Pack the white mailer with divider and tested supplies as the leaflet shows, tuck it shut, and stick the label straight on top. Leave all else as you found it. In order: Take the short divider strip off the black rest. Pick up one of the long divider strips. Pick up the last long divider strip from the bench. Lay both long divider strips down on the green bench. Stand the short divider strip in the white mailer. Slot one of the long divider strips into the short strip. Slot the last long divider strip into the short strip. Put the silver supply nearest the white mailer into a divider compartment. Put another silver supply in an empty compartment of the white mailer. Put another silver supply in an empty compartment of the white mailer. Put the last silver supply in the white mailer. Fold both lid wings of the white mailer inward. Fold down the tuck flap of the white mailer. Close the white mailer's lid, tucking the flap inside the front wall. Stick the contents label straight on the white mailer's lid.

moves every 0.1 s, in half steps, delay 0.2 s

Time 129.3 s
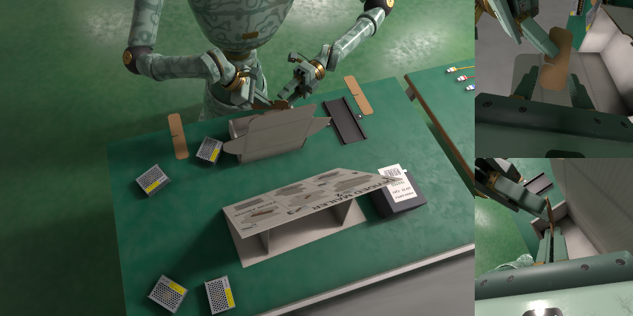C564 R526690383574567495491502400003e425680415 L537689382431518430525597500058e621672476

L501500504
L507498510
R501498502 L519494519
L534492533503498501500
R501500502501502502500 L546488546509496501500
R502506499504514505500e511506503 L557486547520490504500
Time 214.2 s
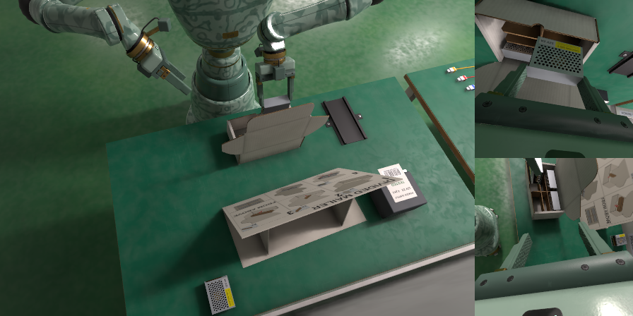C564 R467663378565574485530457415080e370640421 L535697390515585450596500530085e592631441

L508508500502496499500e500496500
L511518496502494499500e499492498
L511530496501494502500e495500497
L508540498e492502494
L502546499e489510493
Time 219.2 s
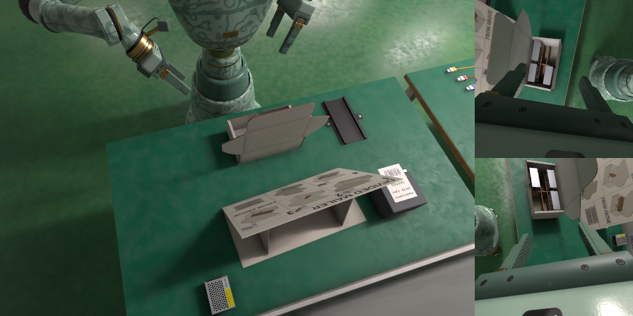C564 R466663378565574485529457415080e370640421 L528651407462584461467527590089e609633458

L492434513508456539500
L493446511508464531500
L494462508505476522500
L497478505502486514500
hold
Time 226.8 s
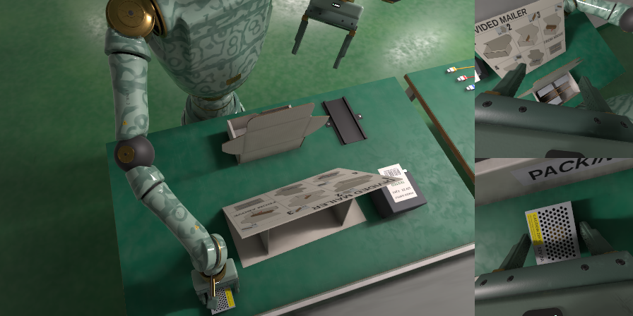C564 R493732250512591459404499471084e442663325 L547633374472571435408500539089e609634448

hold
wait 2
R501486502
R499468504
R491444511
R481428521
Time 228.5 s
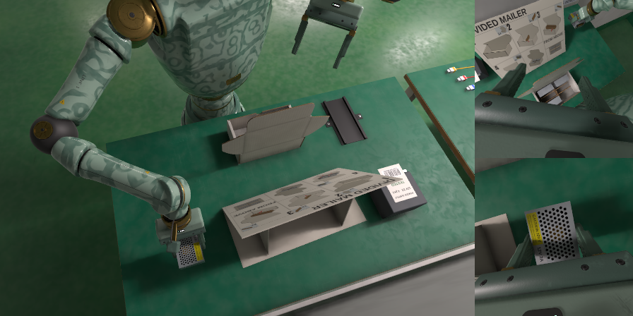C564 R471709279512590459404499471065e400648330 L547633374472571435408500539089e609634448

hold
hold
hold
B495503494
B486508485
R497494505499498498500 B475515475
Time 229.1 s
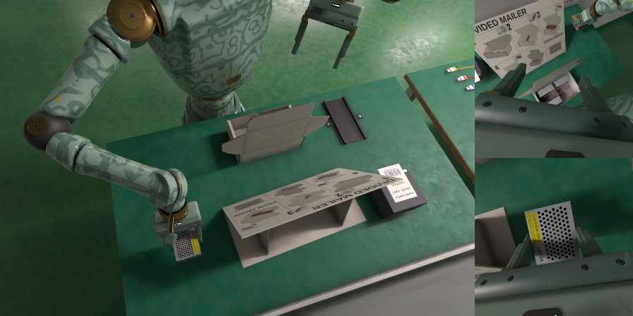C564 R469709281512591459404499471065e398647331 L547633374472571435408500539089e609634448

B467520466
B460524458
B455528452
B453530449
B453530449
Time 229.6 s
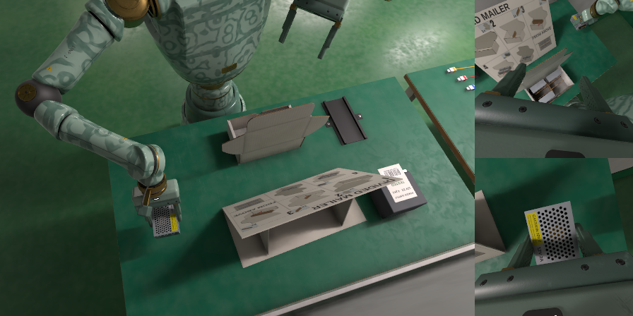C564 R451709299508591458402500480065e385647356 L538633383466571438412500548089e607634450

B454528452
B458526456
B464522462
B472517470
B481511480
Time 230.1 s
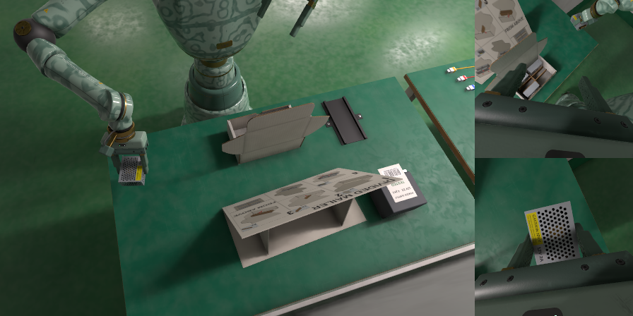C564 R423709336501590457400500498065e369647404 L524633402455571445423500563089e605634455

B491505491
hold
hold
hold
hold
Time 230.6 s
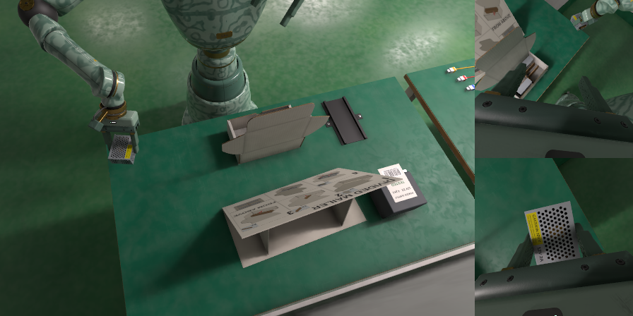C564 R416709350498590457400500505065e365647421 L521633410452571448427500568089e604634457

R511494507499490503500 L499504496497508497500
R526490509499478504500 L496514487493518492515
R547484515499462509500 L493524477489534487500
R562480523495448512500 L492532469486546481500
R572476528494440514500 L492538463483552478500
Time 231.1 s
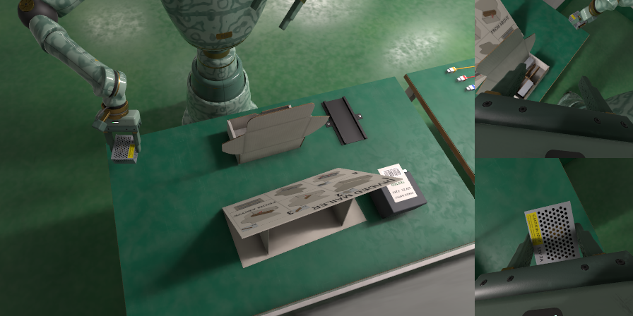C564 R418708351500590457400498497065e366647421 L520634408450571450431504573097e604635457

R576474528495436516500 L490542461482556476500
R579474530495434516500 L490542461482558476500
R577474530492436515500 L492542461480556477500
R577474530490436514500 L492542463480556475500
R576474528488436514500 L492540463480558475500
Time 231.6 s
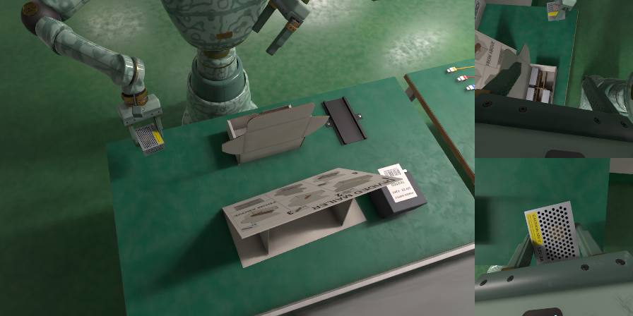C564 R440701358513589457422482440065e371647415 L517646397444576467482528594104e600637452

R579474530486436515500 L494540460480558477500
R579474530483436514500 L494542460480556477500
R577474530481436514500 L494542462482554476500
R575474531481436514500 L495538464483550478500
R576474528479438513500 L498528473486538483500
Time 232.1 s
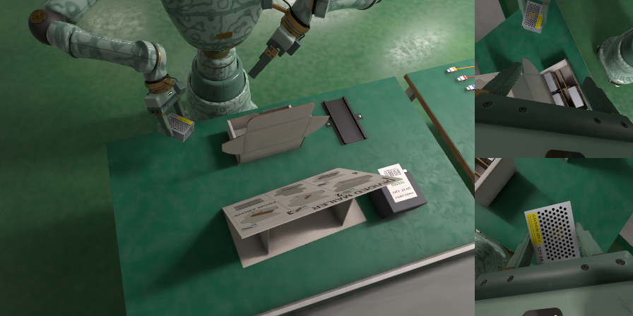C564 R459696364525587457467466412065e377647409 L516657387447582481534541585104e594634445

R577474530477438514500 L499516484490524488500
R577472532474440512500 L500506494494512495500
R577472532474440512500
R577474530473440513500
R577474530470442512500
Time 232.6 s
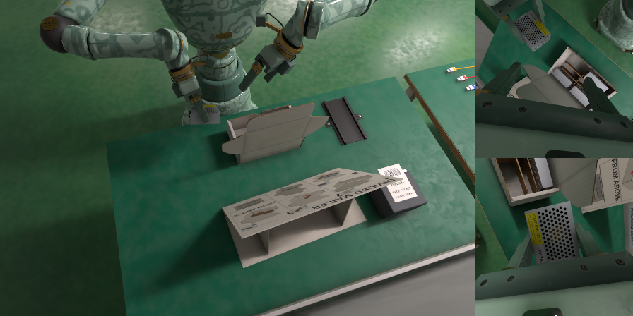C564 R480689372538583459525448418065e387645401 L515664380453587488563543565104e587631440

R572474530470444512500 L498500501
R566476530474448510500
R549482522479462507500
R531486513487476504500
R515492508494488502500
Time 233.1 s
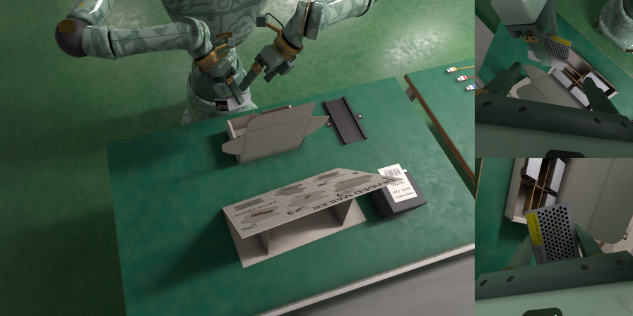C564 R500683379550578462567438459065e401641394 L515664380453587488563543565104e587632440

hold
hold
hold
L498508501
L496518499
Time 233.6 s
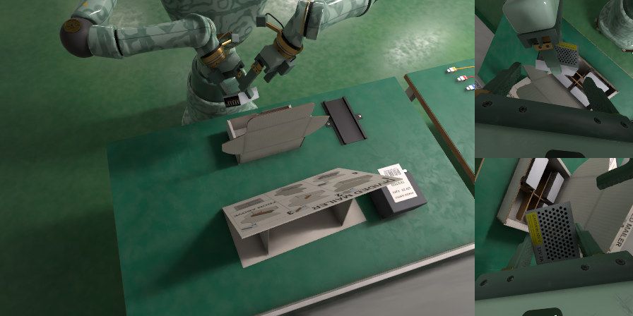C564 R504681381553577464572437471065e404640393 L515664380453587488563543565104e587632440

L493530498501498497500
L490538495
L486538496
L486530496e491526497
L491520497
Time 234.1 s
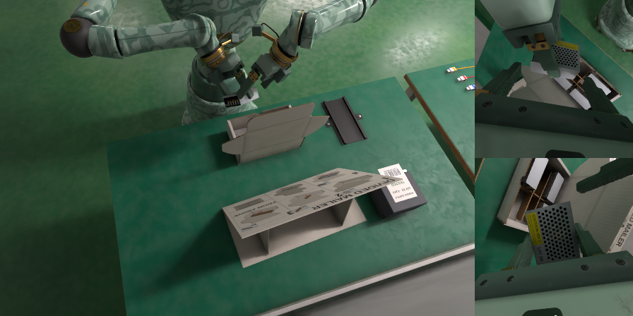C564 R504681381553577464572437471065e404640393 L513671379454588488563542566104e586634439

L494512500
L496504501
hold
hold
L501498502500500500466
hold
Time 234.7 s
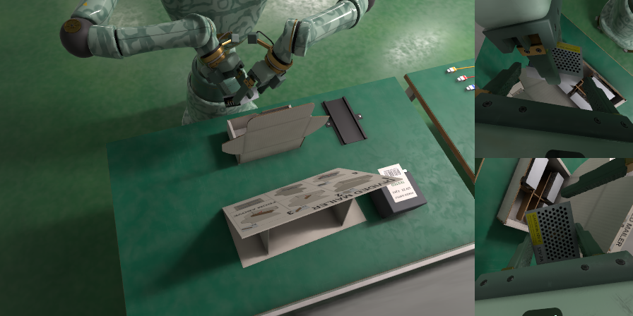C564 R504681381553577464572437471065e404640393 L511675379454588488563542566104e584638438

hold
R500498500498500501500
hold
hold
R498500501500500500515
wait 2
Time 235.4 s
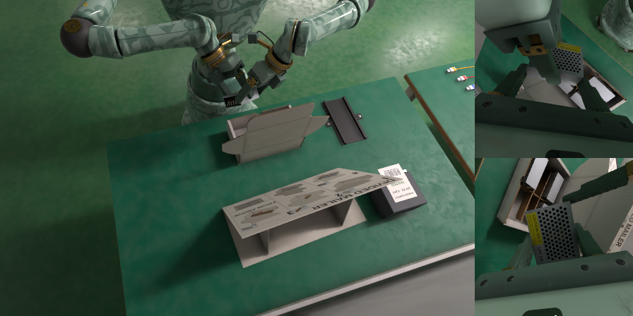C564 R504681381553577464572437471065e404640393 L511675379454588487563542566085e584638439

hold
R499498503
R494488506 L498498501
R485478511
R467462515504502499500
R450452516509506495500 L501500502497500499500
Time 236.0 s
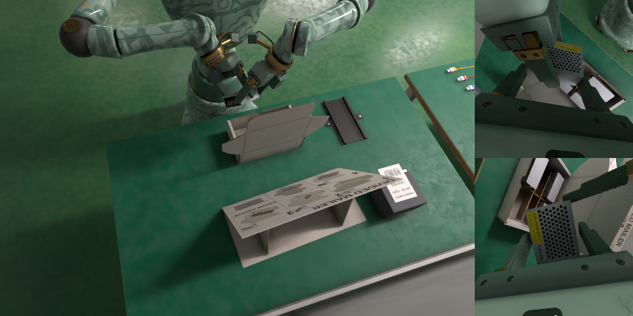C564 R504680381553577464572437471080e404639393 L511676379454588488563542566085e584638438

R430454505520514490500 L501510502493504490500
R413464492533522485500 L501524504487508479500
R402472481544530480500e395494560 L499538504480512464500
R395476474549534476500 L501548504474516452500
R397478474550534478500 L504552505471518446500
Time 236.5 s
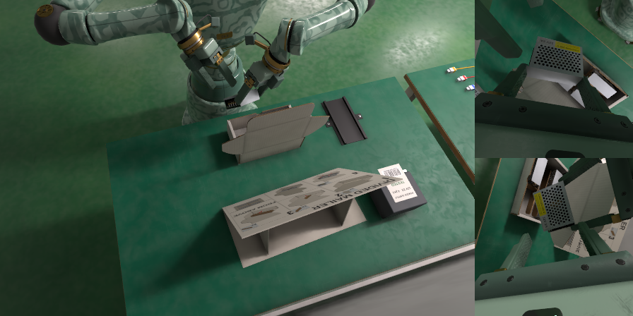C564 R489670383555578469564437455080e387635400 L512678379461591484568540562085e584637438

R406480475546532479500 L502552508471518446500
R431484480533524483500 L504550505471518448500
R454490487522516489500 L503544503472518452500
R479494494 L501532504480514462500
R496498499504502499500 L501520504488508476500e464476484
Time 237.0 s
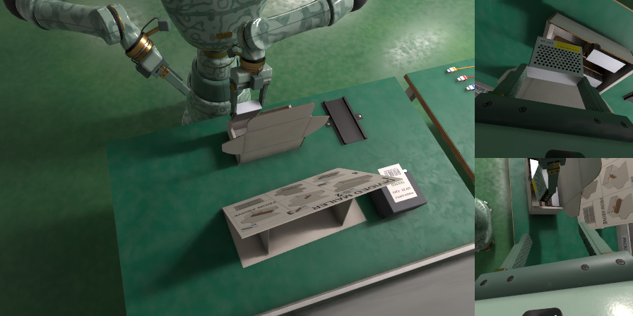C564 R464664377564575483533453418080e365633418 L512692380502593462590515541085e575631433

L501508502494504489500e479480492
L501502502
hold
hold
L506502505499500498500
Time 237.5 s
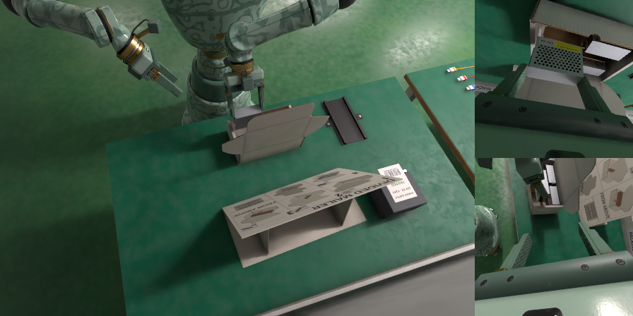C564 R461664377565574485529457415080e364633420 L513698380517586451594500533085e567626429

L513508507e507490502
L515520508e500490500
L513530507
R498498501 L508542504
L503550503
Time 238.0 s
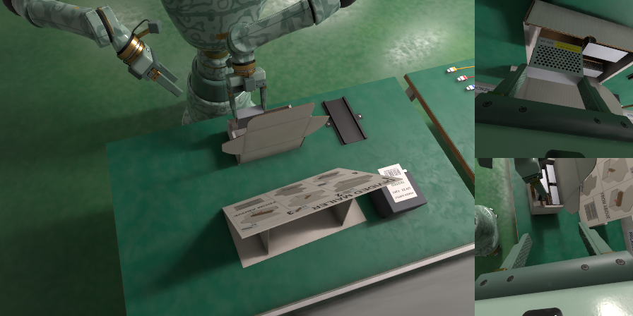C564 R461664377565574485529457415080e364633420 L515700381518585451594499533085e568625430

L501546504
L501540502
L501544502
L503546501
L505544503
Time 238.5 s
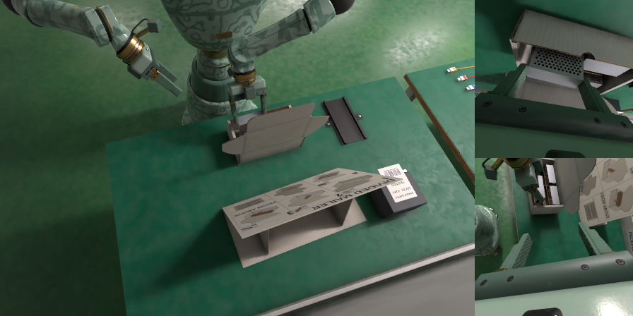C564 R461663377565574485529457415080e363633420 L516711381519585450594498533087e566631429

L505540503
L505534503
L505528503
hold
hold
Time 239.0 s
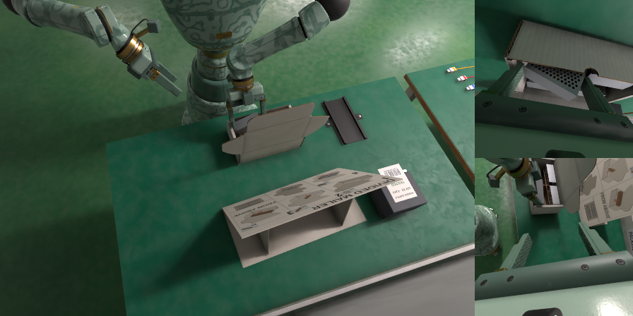C564 R461664377565574485529457415080e363633420 L515717381519584450595497533095e564636429

hold
L505522503
L505518503
L505512503
L503506501
L503498501
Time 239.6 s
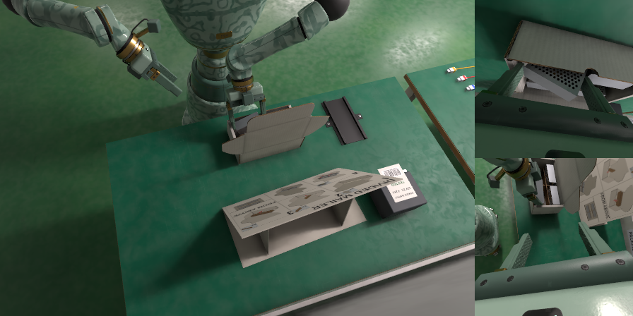C564 R461664377565574485529457415080e364633420 L515717381520584450594497533095e564636429

L501490502
L501478502
L501470502
L500462500
L500454500
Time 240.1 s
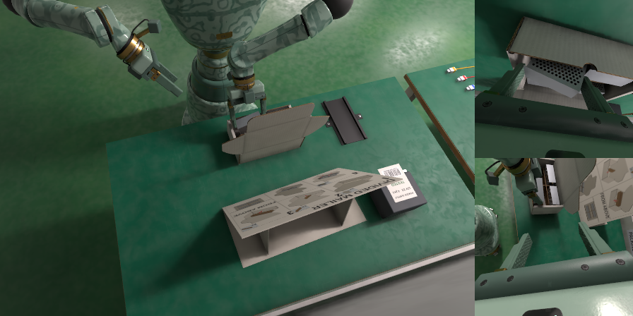C564 R461663377565574485529457415080e364633420 L515714381518585451594499533091e565634429

L501448502
L501446502e512470505
L500446500
L502452499
L502464499
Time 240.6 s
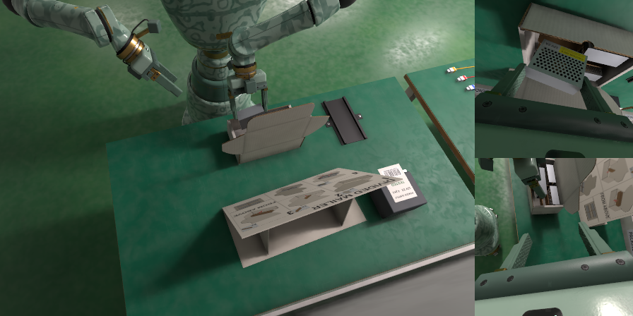C564 R461664377565574485529457415080e364633420 L515701381517585451594500533089e568626430

L501476502
L500488500
L500496500
hold
hold
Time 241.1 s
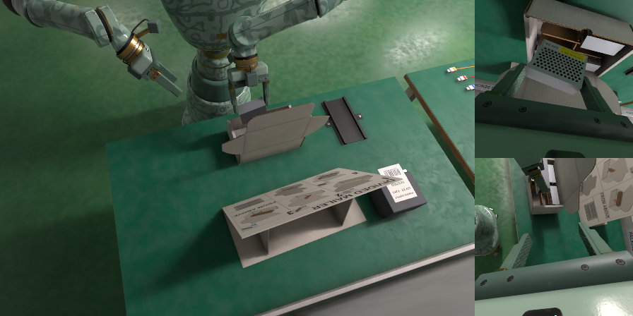C564 R461663377565574485529457415080e364633420 L515694381518585451594500533089e569620430

R517502507493496504500 L499494503502498508500
R537504511485490507500 L498486501505494517500
R567508519473480513500 L498478501512488532500
R590512526462474518508 L496472501516484545500
R604512532458470520500e592498425 L496468501517482553500
R609512535456468520500e604490425 L496462501517482555500
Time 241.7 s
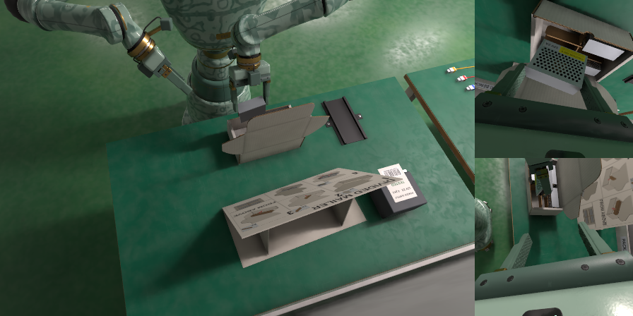C564 R469665379562576482539450423080e369634414 L515692381508590456592510538089e574622432

R607512533456470520500 L494460502520482557500
R598512530458472520500 L494460500520482557500
R574506523467478515500 L495460497519482555500
R551510524480482510500 L489456497518484551500
R529514518 L482458497517488534500
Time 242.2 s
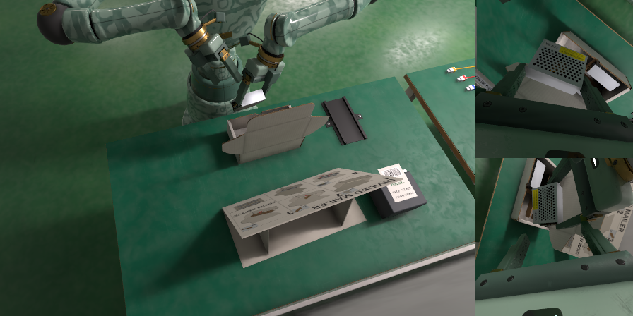C564 R496668385554577466566436460088e396632395 L514683382467590471569544557089e589633442

L493480498509492522500
L498490501504496511500
hold
hold
hold
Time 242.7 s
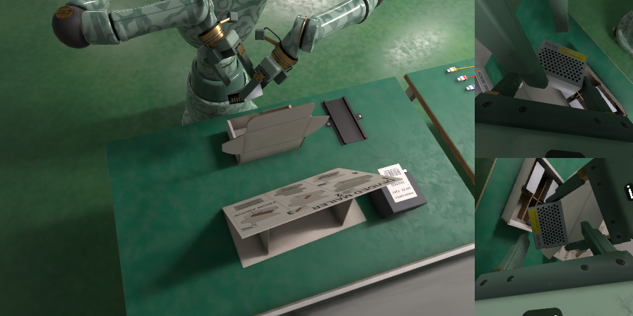C564 R503669388553577464572437471088e404631392 L512676381444579476547555569089e593639446

L500500500
hold
R500504500
R501512497
R505522494
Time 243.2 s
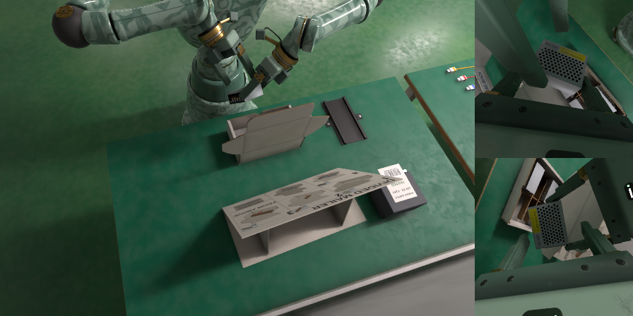C564 R503669388553577464572437471088e404631392 L512676381444579476547555569089e593639446

R510532491502502499500
R511534488
R512530490502500499500
R510522493
R509512495
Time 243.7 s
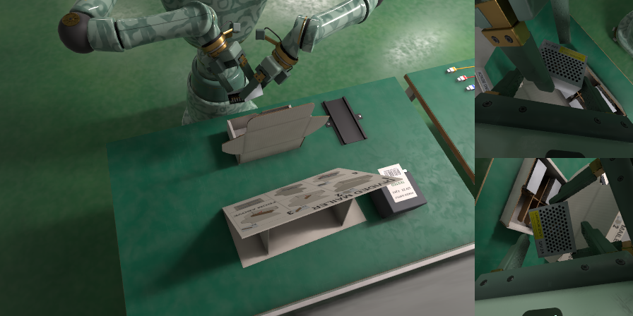C564 R505677385553577464572437470088e406635392 L512676381444579476547555569089e593639446

R506506498
hold
hold
R498498501500502500464
hold
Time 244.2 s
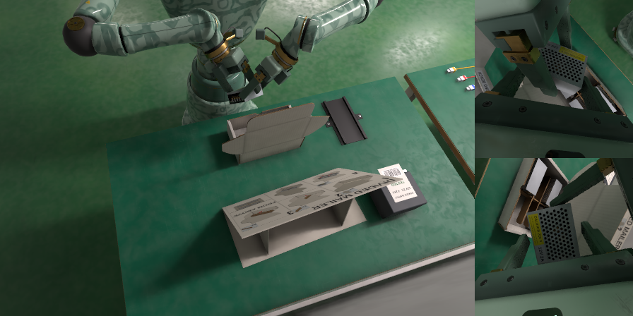C564 R507680384553577465572437470088e407637392 L512676381444579476547555569089e593639446

R501498502500500500500
hold
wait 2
L501498502498500501514
hold
hold
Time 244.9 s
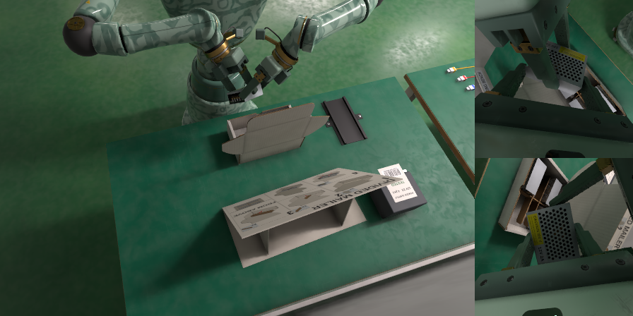C564 R507679384553577464571437470064e407637392 L512676381444579476547555569089e593639446

L498500501
L498500501502502499500
L501498502503504495500
L504496501505508488500
L508494498507514483500
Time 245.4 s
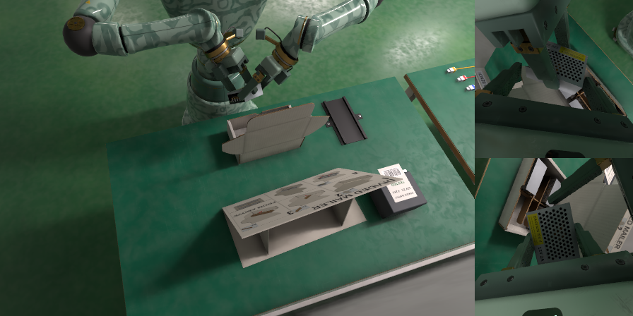C564 R507680384553577464572437470064e407637392 L512676381444579477548554569103e593640446

L508494498507516483500
L504496499506512486500
L503496501504506492500
L503498501501502497500
hold
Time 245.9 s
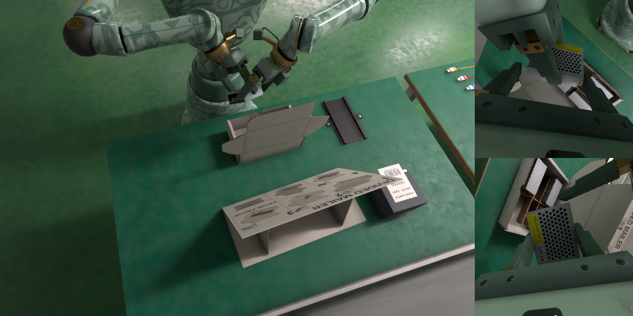C564 R507680384553577464571437470064e407637392 L514674380453587487562544565103e589633441

hold
L498498501500500500467
hold
hold
hold
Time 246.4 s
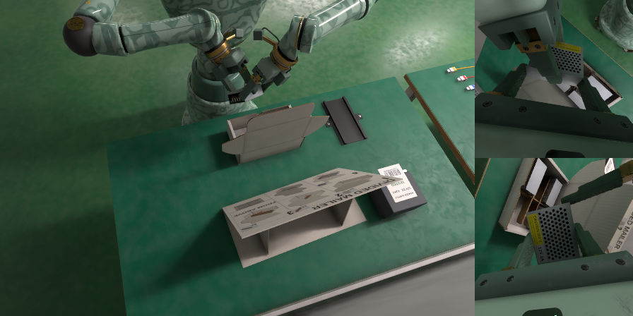C564 R507680384553577465572437470064e407637392 L514674380453587487563543565085e588632441

hold
hold
R498500501500500500516
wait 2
R501498502
R497492505
R490484507
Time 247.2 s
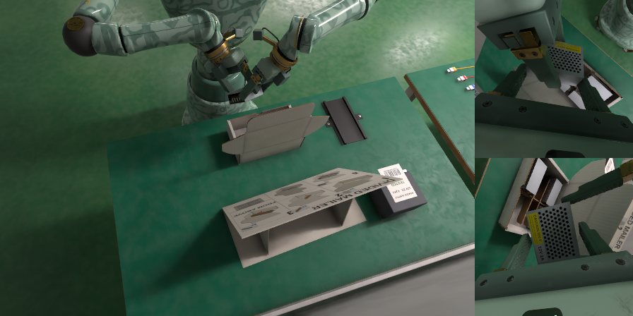C564 R507680384553577465572437470080e407637392 L514674380453587487563543565085e588632441

R474470512502502499500
R457454516505504496500 L501498502499500498500
R435452508515510493500 L501506502496502493500
R416462493527518487500 L499516503491506484500
R401472479538526482500 L499532503485510471500
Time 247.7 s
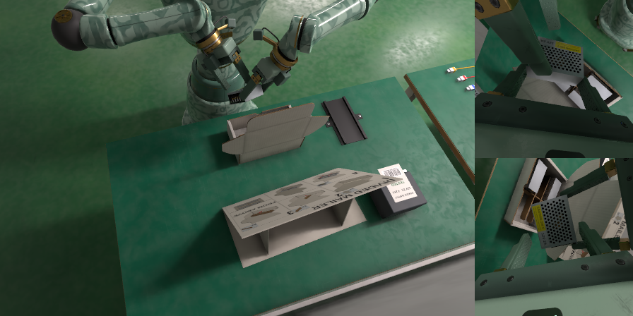C564 R500672387554577466569437466080e402634393 L514675380454588487563543565085e588632441

R392480469546532479500 L499546503476514457500
R391484465548534479500 L499554504471518448500
R395484466545532477500 L501556504471520446500
R411484471538526482500 L501554502471518446500e451482471
R439490479527518487500 L501550502471518448500
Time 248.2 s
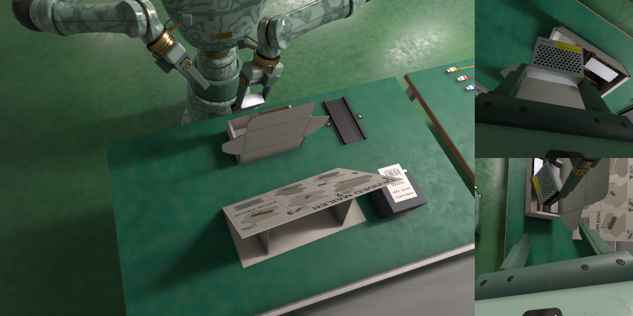C564 R473665380561577479544446428080e374634409 L514686381485595472583527548085e583627437

R467494489515512493500 L501540502476516457500
R488498495 L501526502482510470500
R498498501 L501514502490506482500
L501504502
hold
